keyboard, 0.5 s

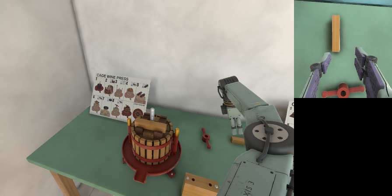R 455 493 539, 36 93 -11, -26 -2 -97, 52. Base. Camera 616, 0 51 86, 100 0 0

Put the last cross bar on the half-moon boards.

> d34 f16 w12 k1 q1 l3
